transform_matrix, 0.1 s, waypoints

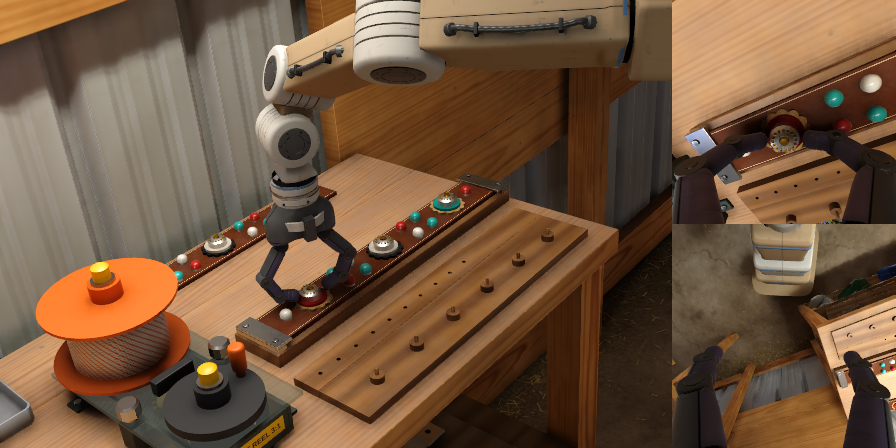R 284 16 304, 0 0 -100, 0 100 0, 126, tips 0 -74 146, 0 74 147. L 366 606 36, 0 1 -100, 6 -100 -1, 33, tips 0 26 129, 0 -24 130. Base. Camera -618 887 717, 83 -28 -49, -37 -92 -11
right matrix: -1.000 0.000 -0.002 0.284 0.000 1.000 -0.002 0.016 0.002 -0.002 -1.000 0.304; gripper: 0.126; thumb: 0.000 -0.074 0.146; index: 0.000 0.074 0.147
left matrix: 0.998 0.060 -0.003 0.366 0.061 -0.998 0.005 0.606 -0.002 -0.005 -1.000 0.036; gripper: 0.033; thumb: 0.000 0.026 0.129; index: 0.000 -0.024 0.130
base: 0.000 0.000 0.000

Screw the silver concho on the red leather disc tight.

right matrix: -1.000 0.000 -0.001 0.284 0.000 1.000 -0.001 0.016 0.001 -0.001 -1.000 0.303
left matrix: 0.968 0.250 -0.005 0.366 0.250 -0.968 0.003 0.606 -0.004 -0.004 -1.000 0.036; gripper: 0.034; index: 0.000 -0.025 0.131
base: 0.000 0.000 -0.001
